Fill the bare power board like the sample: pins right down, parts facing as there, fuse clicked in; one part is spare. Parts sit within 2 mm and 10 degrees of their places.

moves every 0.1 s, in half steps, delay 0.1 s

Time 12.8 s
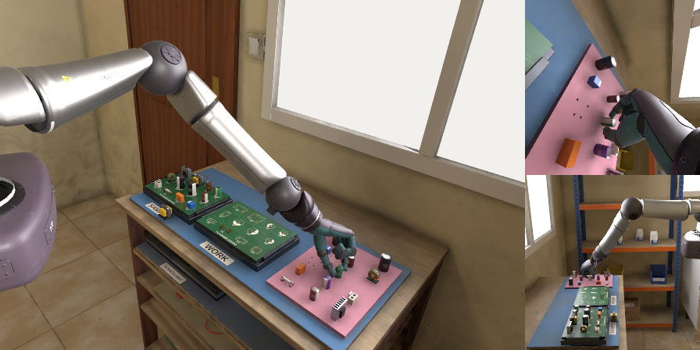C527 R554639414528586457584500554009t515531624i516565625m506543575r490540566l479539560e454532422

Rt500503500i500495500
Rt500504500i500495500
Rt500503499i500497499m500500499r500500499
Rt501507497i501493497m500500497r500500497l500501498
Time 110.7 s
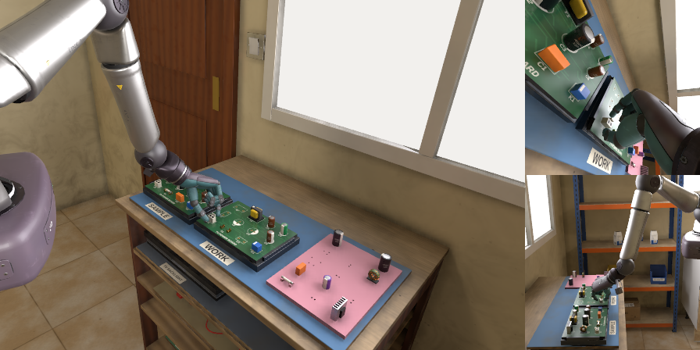C527 R473634457537587468568498573013t515527624i515567626m507544574r490540566l479539560e427503426

R510418492
R542428478
R578452462
R610476448
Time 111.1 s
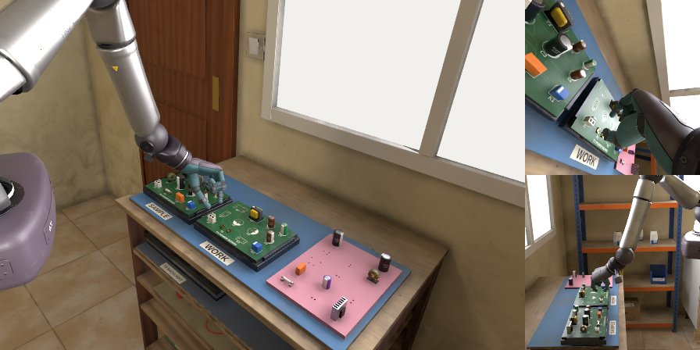C527 R478623455537587468568498573013t515527624i515567626m507544574r490540566l479539560e429494421

R624490441
R628496438
R628498438498500500500
R630498439
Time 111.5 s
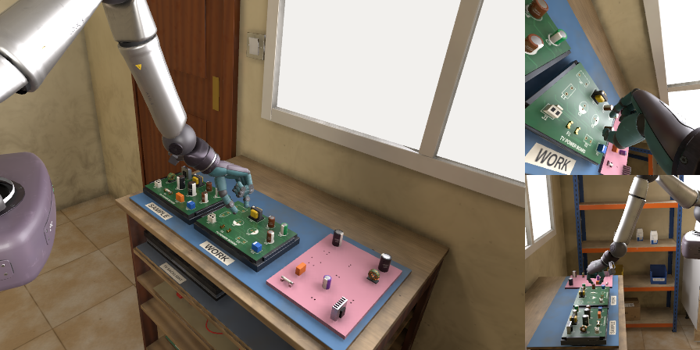C527 R498622446537587467568499573013t515527624i515567626m507544574r490540566l479539560e439494416

R630498439
R630498439
R628498438
R628498438
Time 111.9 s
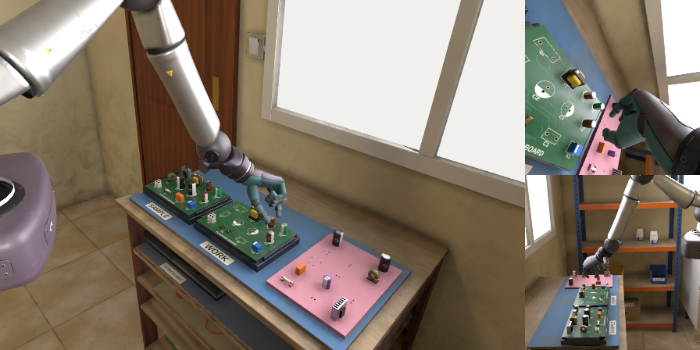C527 R519622437537587467568499573013t515527624i515567626m507544574r490540566l479539560e451496411

R628498438498500498500
R630498439
R630498439
R628498438
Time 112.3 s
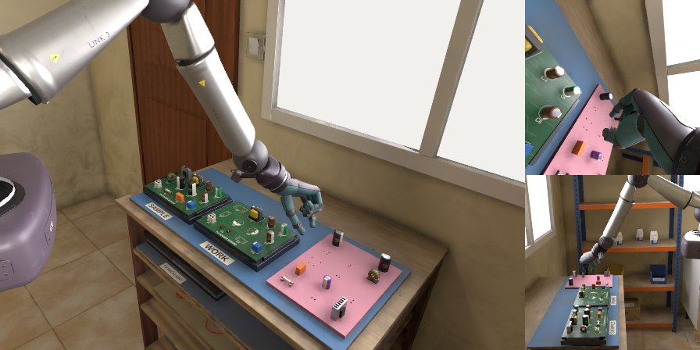C527 R540622427537586466568500573013t515527624i515567626m507544574r490540566l479539560e462500404

R628498438500500500500
R628498438
R628500440498500500500
R617516444
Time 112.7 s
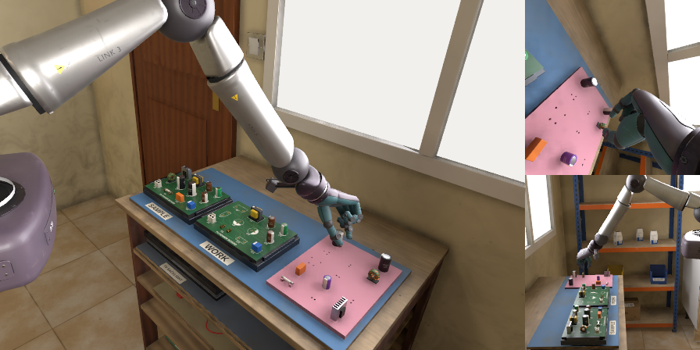C527 R561622418537586465568500573013t515527624i515567626m507544574r490540566l479539560e472507397

R599536452
R565558467500500498500
R535568481
R510554494
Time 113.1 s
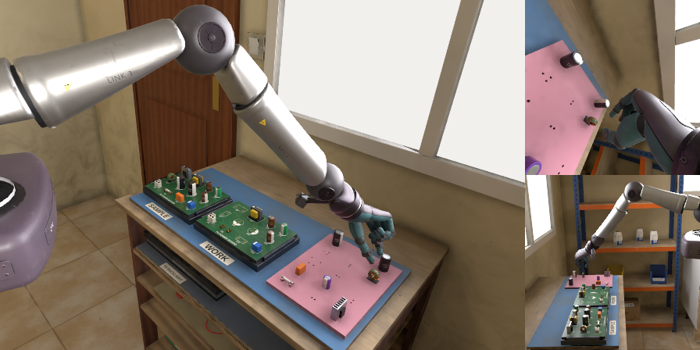C527 R574629412537586465569501573013t515527624i515567626m507544574r490540566l479539560e480518392

R500532498
hold
R498502498
hold
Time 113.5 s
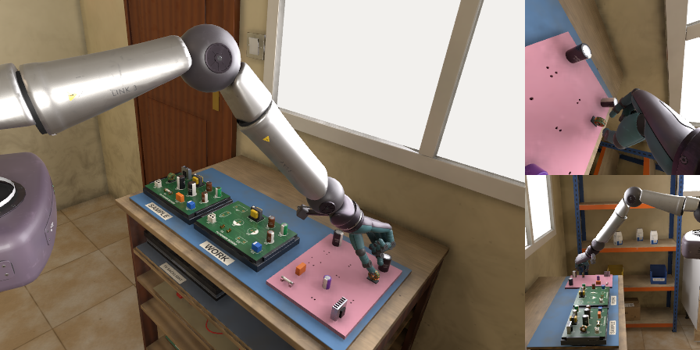C527 R574634412537586465569500573013t515527624i515567626m507544574r490540566l479539560e481522392

hold
hold
hold
R496498499
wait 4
R499514496500498500500
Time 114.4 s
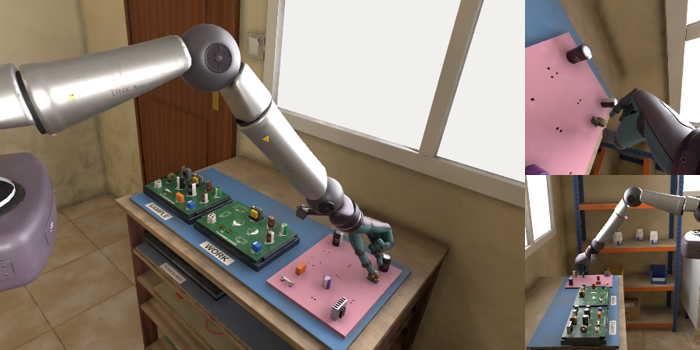C527 R574634412537586465569500573013t515527624i515567626m507544574r490540566l479539560e481522392

R501530494500494500500
R501536494
R501530496
R498518498
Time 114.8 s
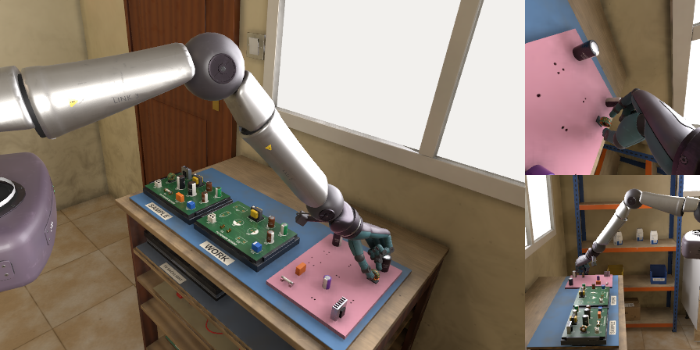C527 R574638412538586466567500574013t515527624i515567626m507544574r490540566l479539560e483525389

hold
hold
hold
Rt500505500i501494500
hold
